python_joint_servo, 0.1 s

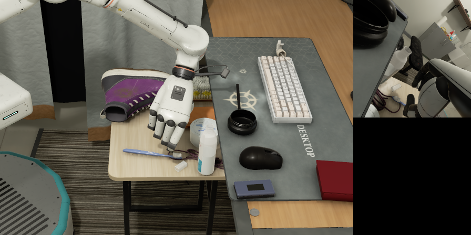R joints -54 58 69 -62 96 95, 510 405 69, -10 -11 -99, 51 -86 5, 11, tips 24 44 154, 25 89 156, 9 62 105, -14 57 94, -31 55 85. Torso joints 344. Camera 1270 -477 1097, -51 60 -62, 74 67 4
arm.servo_j([-0.938, 1.005, 1.210, -1.090, 1.682, 1.660])
arm.gripper.move(0.011)
arm.move_thumb(0.024, 0.044, 0.154)
arm.move_index(0.025, 0.089, 0.156)
arm.move_middle(0.009, 0.062, 0.105)
arm.move_ring(-0.014, 0.057, 0.094)
arm.move_little(-0.031, 0.055, 0.085)
torso.move(0.344)

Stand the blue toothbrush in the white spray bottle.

arm.servo_j([-0.927, 1.045, 1.182, -1.044, 1.643, 1.622])
arm.gripper.move(0.012)
arm.move_thumb(0.024, 0.043, 0.155)
arm.move_index(0.024, 0.091, 0.156)
arm.move_middle(0.009, 0.061, 0.106)
arm.move_little(-0.030, 0.055, 0.085)
